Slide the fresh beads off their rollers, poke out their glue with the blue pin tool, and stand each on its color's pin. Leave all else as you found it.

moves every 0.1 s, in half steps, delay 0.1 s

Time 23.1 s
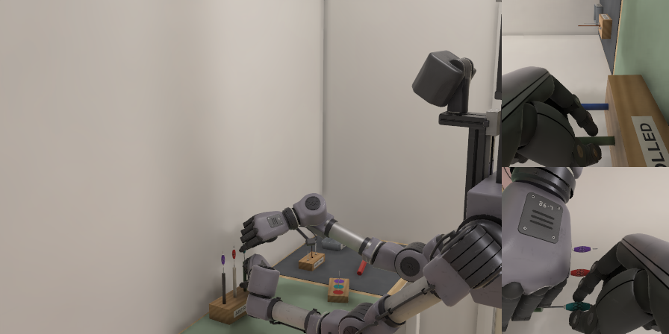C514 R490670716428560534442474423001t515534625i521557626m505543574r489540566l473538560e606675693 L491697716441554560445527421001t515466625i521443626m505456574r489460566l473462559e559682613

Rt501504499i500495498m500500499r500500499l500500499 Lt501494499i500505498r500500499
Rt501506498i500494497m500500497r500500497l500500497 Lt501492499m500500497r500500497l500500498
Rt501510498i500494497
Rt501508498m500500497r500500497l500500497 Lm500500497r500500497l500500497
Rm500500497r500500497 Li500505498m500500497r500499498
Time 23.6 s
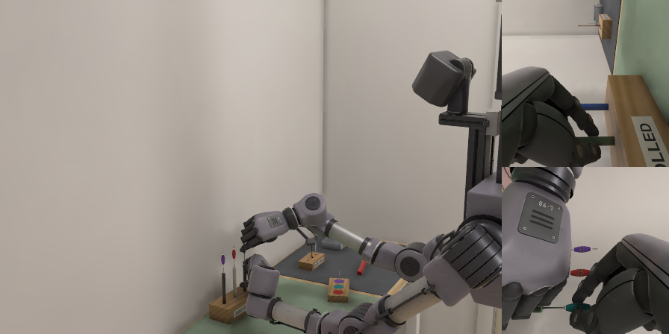C514 R490670716428560534442474423000t515535625i521555626m505544572r489540564l473538557e606675693 L491697716441554560445527421000t514465625i521445626m505456572r489460564l473462558e559682613

Rm500500497l500501498 Lr500499498l500499498
hold
R500492500m500500498r500501499l500501499
R500480500
R500462500
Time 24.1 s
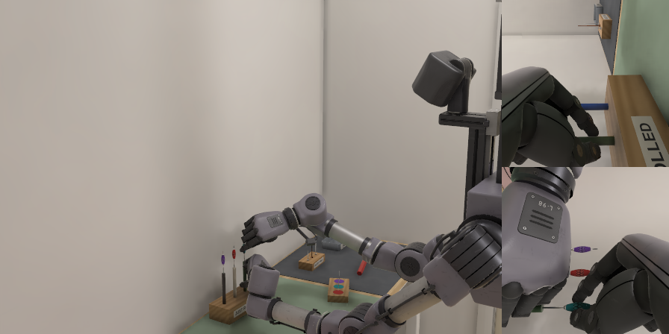C514 R490669716428560534442474423000t515536625i521555626m505544568r489540560l473539555e605674694 L491697716441554560445527421000t514465625i521445626m505456569r488459561l473461555e559682613

R500446500
R504448508 Lt501497499i500502499
R511466518 Lt500499500i500500501
R519484529498498500500 Lt500501500i500499500
R525488535
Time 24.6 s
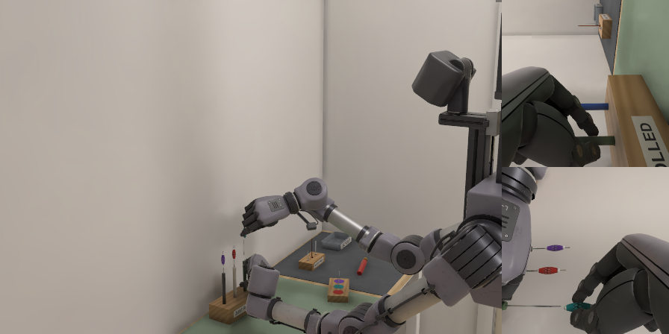C514 R491659718428560534442474423000t514536625i521555626m505544567r489541560l473539555e604670697 L491697716441554560445528421000t514465625i521444626m505456569r488459561l473461555e559682613

R525492535500500500500 L506498494t500502500i500499499
R519502529 L517496482
R513520518 L529490465500502500500t500505500i500495500
R508538510 L542482443500506500500t501505500i501493500m500500503r500501502l500501502
R504550504 L542470425500512500500t501503500m500500504r500501504l500501503
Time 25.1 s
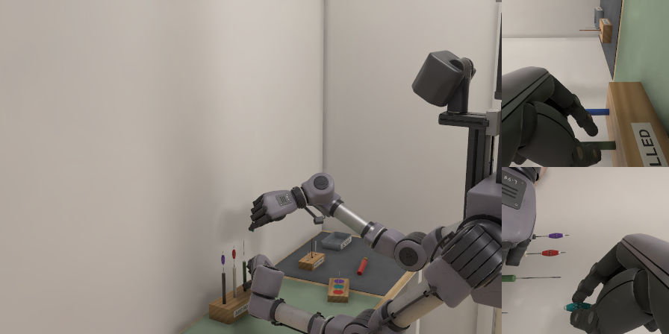C514 R497659726428560533442474423000t514536625i521555626m505544567r489541560l473539555e607671702 L494696712441554560445527421004t514468625i521442626m505456569r488459561l473461555e562686610

R502550498 L532460415500518500500m500500504l500501503
R498544498 L523452413500524500500l500500502
R498532500 L516450416500526500500m500500502r500500501
R498518500 L512458430500524498500m500500501r500500501l500500501
L507468448500518498500
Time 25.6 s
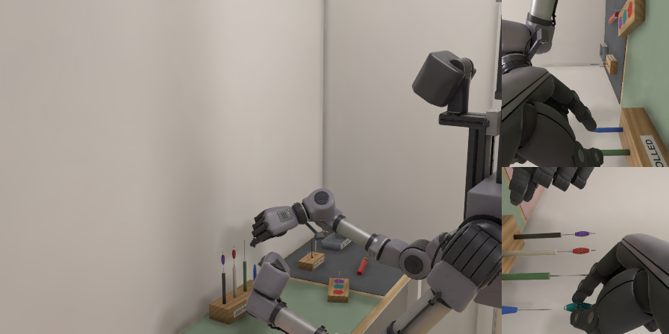C514 R497670726428560533442474423000t514536625i521555626m505544567r489541560l473539555e610676700 L503685691452554569432527431010t515471625i522436626m505456573r489460565l473462559e562693595

R500502500 L505480468500510500500
L500492488500504500500
L500498498
hold
hold
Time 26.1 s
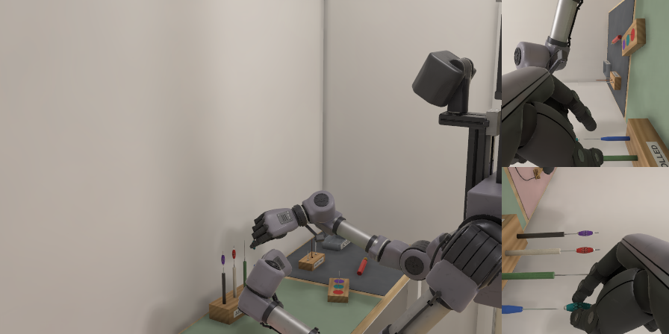C514 R497671726428560534442474423000t514536625i521555626m505544567r489541560l473539555e611676700 L504680683458554573427527438010t515471625i522436626m505456574r489460566l473462559e558693590

hold
hold
L498500500
hold
hold
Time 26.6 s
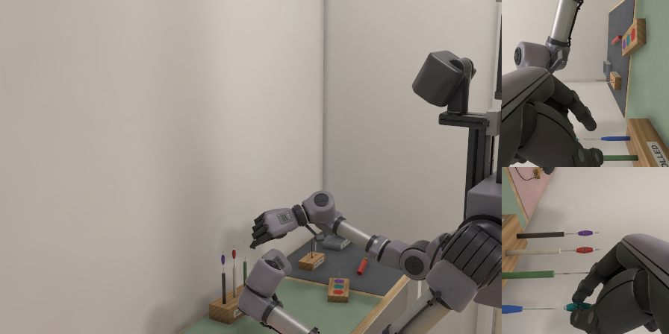C514 R497671726428560534442474423000t514536625i521555626m505544567r489541560l473539555e611676700 L504680683458554573427527438010t515471625i522436626m505456574r489460566l473462559e558693590

hold
hold
hold
hold
hold
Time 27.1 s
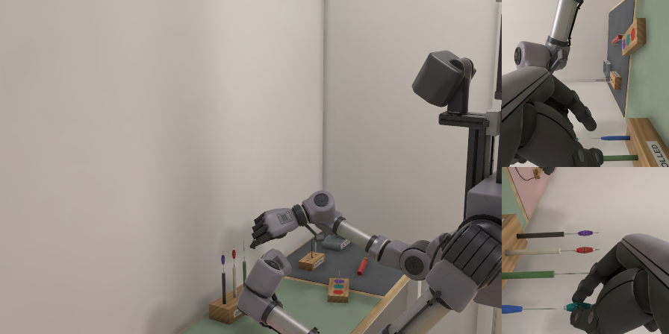C514 R497671726428560534442474423000t514536625i521555626m505544567r489541560l473539555e611676700 L504680683458554573427527438010t515471625i522436626m505456574r489460566l473462559e558693590

hold
R502504500
R502510502
R500510502
R500508500
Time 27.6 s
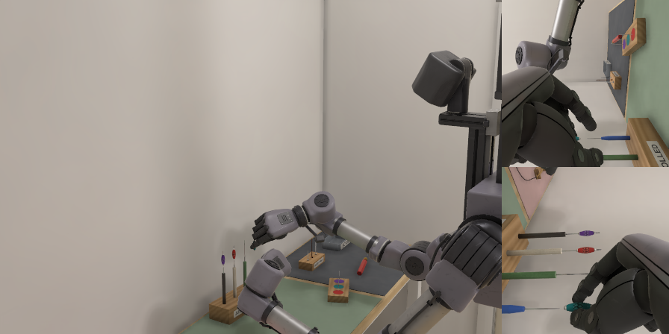C514 R498673727428560534442474423000t514536625i521555626m505544567r489541560l473539555e611676700 L504680683458554573427527438010t515471625i522436626m505456574r489460566l473462559e558693590

R500508500t503507498r500501499
R500508500
hold
hold
hold
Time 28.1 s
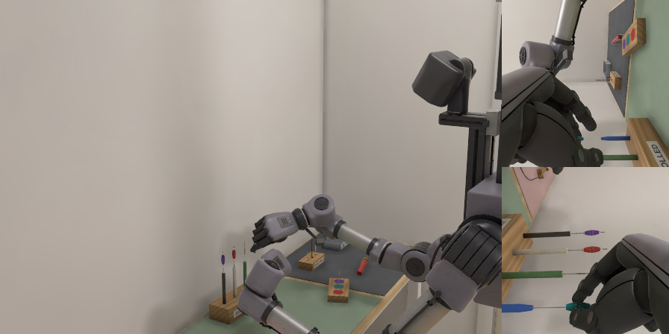C514 R498674727428560534442474423000t515536625i521556626m505544567r488542559l473539555e611677699 L504680683458554573427527438010t515471625i522436626m505456574r489460566l473462559e558693590

hold
hold
hold
R500502500
R500506500
R500508500
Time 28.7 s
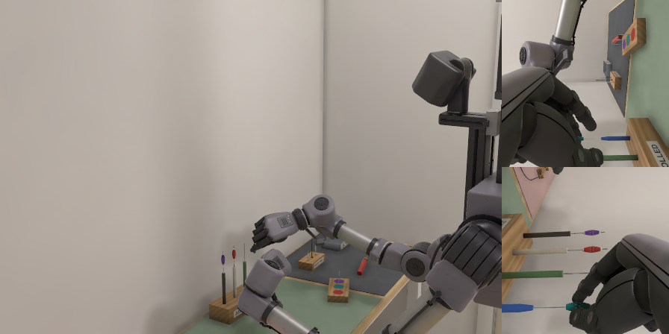C514 R498675727428560534442474423000t516536625i521556626m505544567r488542559l473539555e611677699 L504680683458554573427527438010t515471625i522436626m505456574r489460566l473462559e558693590

R500508500
R500508500
R500508500
R500508498
R500508498
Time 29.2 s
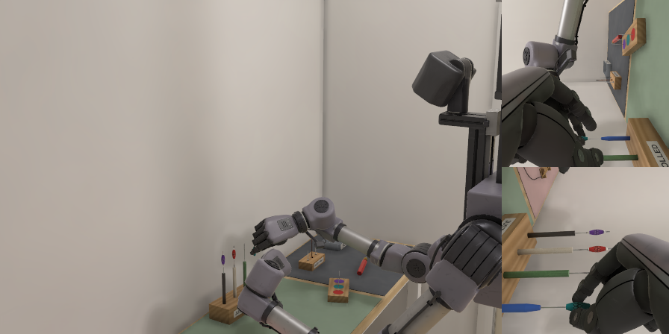C514 R498677726428560534442474423000t516536625i521556626m505544567r488542559l473539555e612678699 L504680683458554573427527438010t515471625i522436626m505456574r489460566l473462559e558693590

R500506500
R500506500t500507498
R500508500
R500508500
R500508500
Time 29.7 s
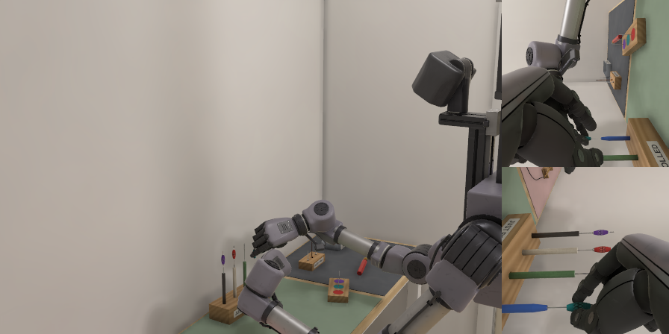C514 R498679726428560534442474423000t514536624i521556626m505544567r488542559l473539555e612678699 L504680683458554573427527438010t515471625i522436626m505456574r489460566l473462559e558693590

R500508502
R500506500
R500506500t503506499
R500508500
R500508500
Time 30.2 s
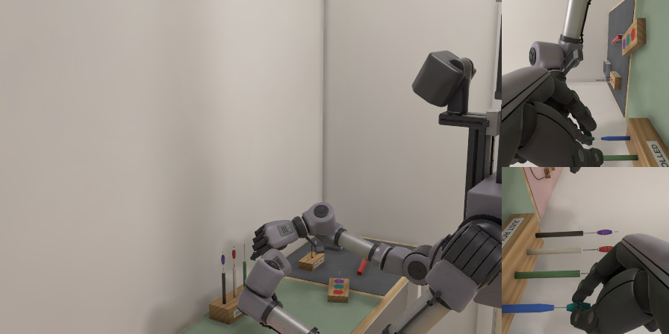C514 R498681726428560534442474423000t515536625i521556626m505544567r488542559l473539555e612679698 L504680683458554573427527438010t515471625i522436626m505456574r489460566l473462559e558693590

hold
hold
hold
R500494500504500498500
R500488500506500498500
R498482500
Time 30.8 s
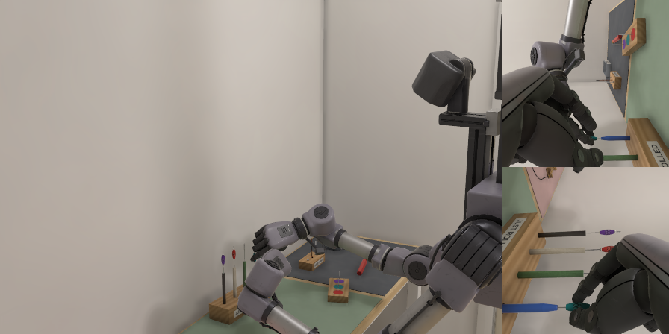C514 R498681726428560534442475422000t515535625i521556626m505544567r488542559l473539555e612679698 L504680683458554573427527438010t515471625i522436626m505456574r489460566l473462559e558693590

R500478500
R500480500
R500484500
R500490500
hold
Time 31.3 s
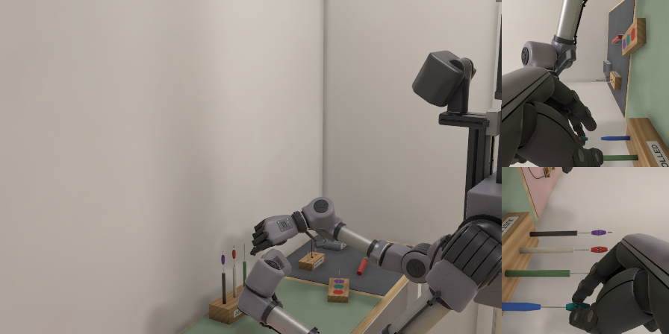C514 R497676726428560535442476422000t515535625i521556626m505544567r488542559l473539555e611678699 L504680683458554573427527438010t515471625i522436626m505456574r489460566l473462559e558693590

hold
R500484500
R502470500
R512468502500498500500
R526476503t501507498
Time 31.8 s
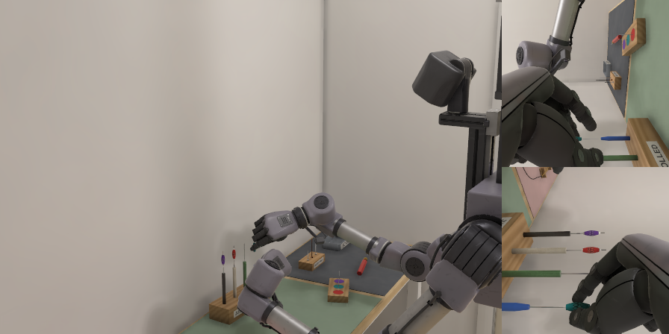C514 R498672726428560535442476422000t515535625i521556626m505544567r488542559l473539555e611676700 L504680683458554573427527438010t515471625i522436626m505456574r489460566l473462559e558693590

R552494507500494500500
R574514510500490500500
R588528513500488500500
R594534515500488500500
R594536515500488498500 L500504500
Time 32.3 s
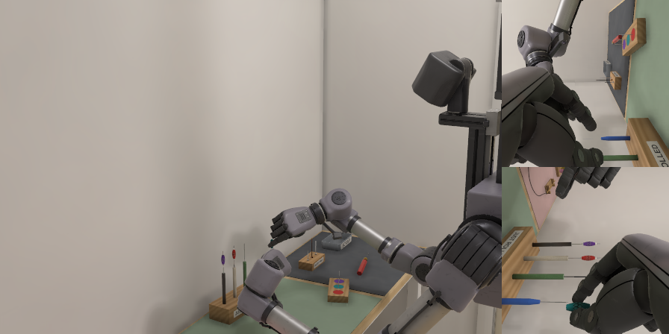C514 R513672728426560531447476418000t515536625i521556626m505544567r488542559l473539555e621683703 L504680683458554573427527438010t515471625i522436626m505456574r489460566l473462559e558693590

R596536515500488498500 L500508500
R596534515500488500500 L502514500
R598538515500488500500 L500516500
R594538513500488500500 L502518500
R592538513498488500500 L500520500
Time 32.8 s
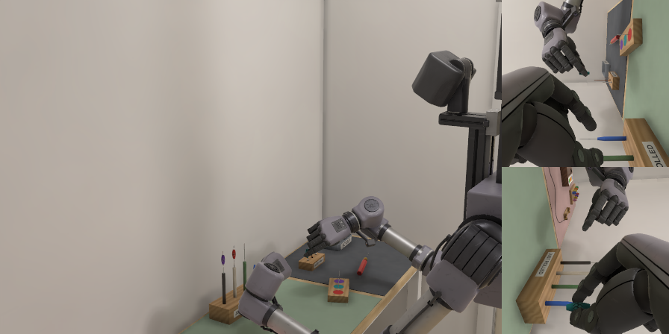C514 R539682731423560523456477413000t515536625i521556626m505544567r488542559l473539555e645691709 L504683683458554573427527438010t515471625i522436626m505456574r489460566l473462559e559693589

R584542512498490500500 L500518500
R572546512500492500500 L500516500
R546544507500494500500 L500512500
R520536503 L498508500
R504520500
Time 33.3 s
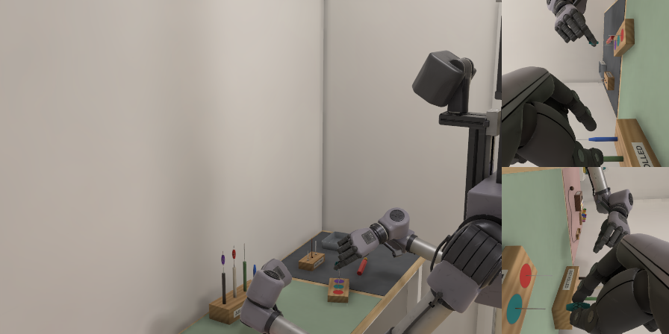C514 R559694734421560516464476410000t515536625i521556626m505544567r488542559l473539555e667693711 L504688683458554573427527438010t515471625i522436626m505456574r489460566l473462559e560695589

hold
R500502502
hold
hold
R502500502
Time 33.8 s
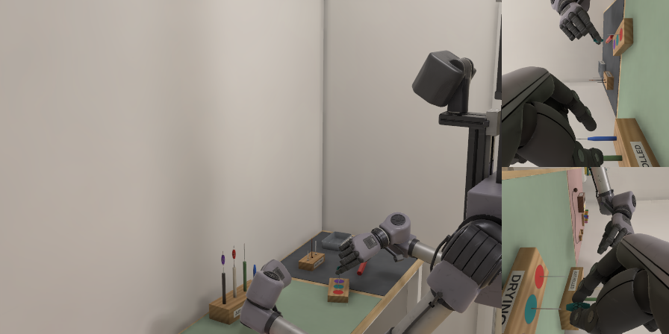C514 R560696734421560516464476410000t515536625i521556626m505544567r488542559l473539555e667694711 L504688683458554573427527438010t515471625i522436626m505456574r489460566l473462559e560695589

R504502504
R502504504
R500504502
R500504500 L500500500
R500506500
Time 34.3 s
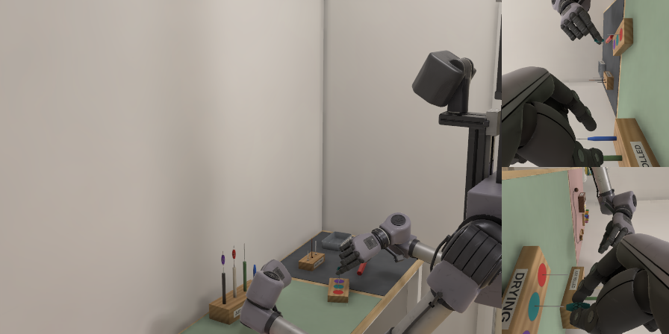C514 R560696735421560516464476410000t515536625i521556626m505544567r488542559l473539555e668693711 L504688683458554573427527438010t515471625i522436626m505456574r489460566l473462559e560695589

R500508500
R500508500
hold
hold
hold
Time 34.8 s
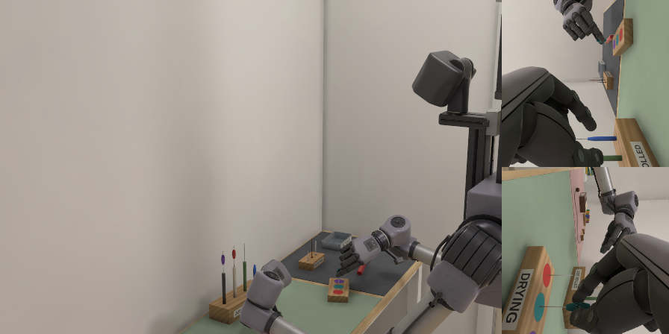C514 R560698735421560516464476410000t515536625i521556626m505544567r488542559l473539555e668694711 L504688683458554573427527438010t515471625i522436626m505456574r489460566l473462559e560695589

R500508500
R500516500
R500522500
R500522500
R500522500
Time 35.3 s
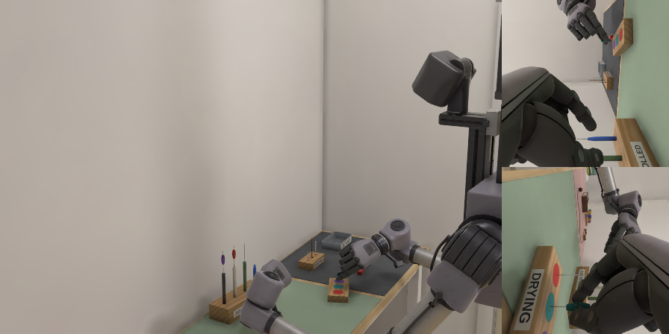C514 R560701735422560516464476410000t515536625i521556626m505544567r488542559l473539555e668695710 L504688683458554573427527438010t515471625i522436626m505456574r489460566l473462559e560695589

R500520500t501506498i499495498
R500514498t501502500i500498500
R500508500t500499500i500501500
R500504500
Rt500499500
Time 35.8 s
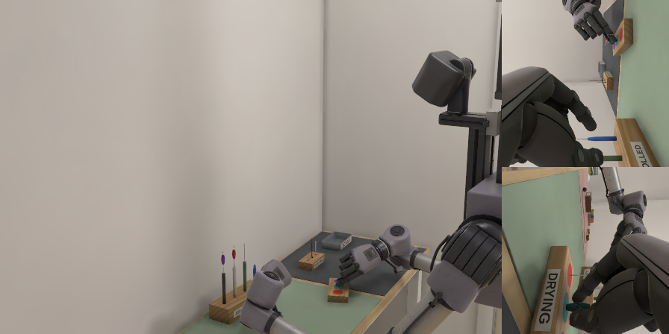C514 R560705735421560516464476410001t515534625i521557626m505544567r488542559l473539555e668696708 L504688683458554573427527438010t515471625i522436626m505456574r489460566l473462559e560695589

Rt500499500i500501500
Rt500497500i500503500
Rt500494500i500506500m500500502r500499502l500500501
Rt500496499m500500504r500499504l500499503
Rt500499499m500500505r500499505l500499504
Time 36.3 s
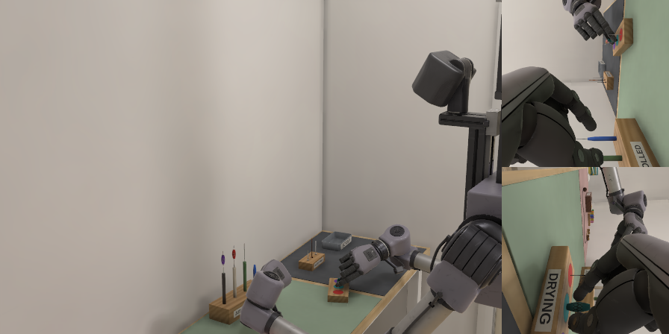C514 R560705734422560516464476410007t515530625i522561626m505543568r488541560l473539555e668696708 L504688683458554573427527438010t515471625i522436626m505456574r489460566l473462559e560695589

R500498500t500502500i500499500m500500504r500499504
R500484500t500499500i500501499m500500503l500500502 L498502504500498500500
R500466500t500499500r500500502 L496502508500496500500
R494452498r500500501 L494502510500494500500
R482444491500502500500 L492504512500492500500
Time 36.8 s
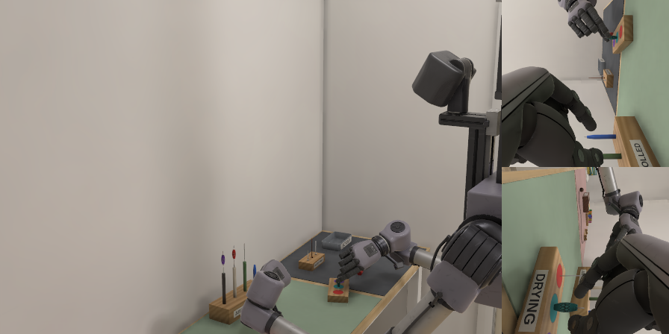C514 R560701734422560516464476410009t515529624i522563625m505543574r489540566l473538559e668695709 L504688684457554572428527436010t515471625i522436626m505456574r489460566l473462559e561695589

R461444479500504500500 L488504514500490500500
R443444468500506500500 L486506516500490500500
R431446462498508500500 L483506520500488500500
R427450460498510500500 L481508525500486500500
R425450458500510500500 L479510529500484500500
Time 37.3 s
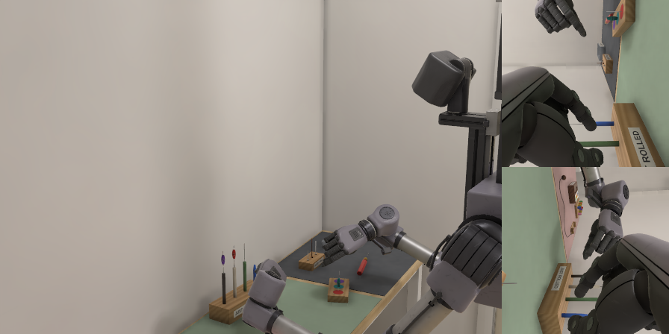C514 R546685727423560520459476412009t515529624i522564625m505543574r489540566l473538559e656694709 L500690689450555567435527429010t515471625i522436626m505456574r489460566l473462559e562694592

R425452460500510502500 L475510529500484500500
R425452460498510502500 L475510529500486500500
R425452458498510500500 L475508529500490500500
R425452458500510500500 L477508525500492502500
R423450458500508500500 L479508523
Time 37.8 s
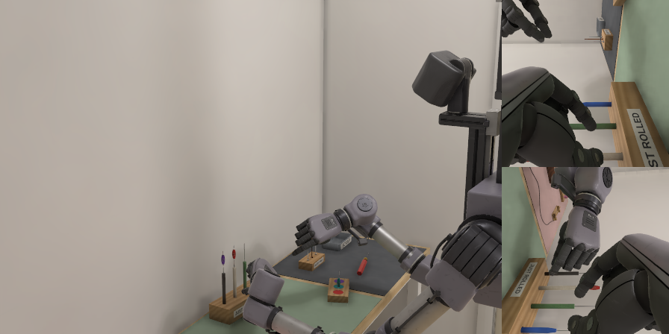C514 R525672716425560527450475417009t515529624i522564625m505543574r489540566l473538559e633692700 L493692697442555560444527422010t515471625i522436626m505456574r489460566l473462559e561692599

R425454460498508500500 L483506518500498500500
R423458460498510502500 L486506516
R417466462500508502500 L488504512
R415478466500508500500 L492502506
R421498478 L496500504
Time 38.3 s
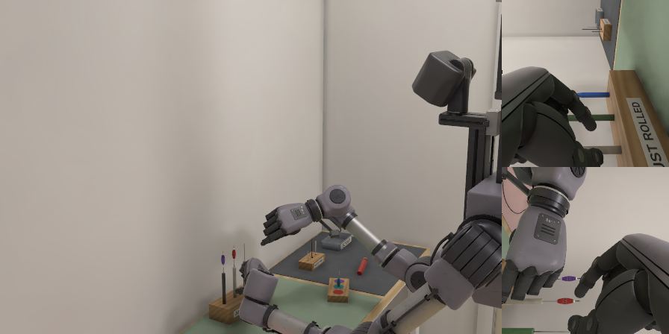C514 R503661706427560532444475421009t515529624i522564625m505543574r489540566l473538559e612683689 L488694701441555559445527421010t515471625i522436626m505456574r489460566l473462559e559688603

R428516486500502502500
R446524494
R466520499
R482514501
hold
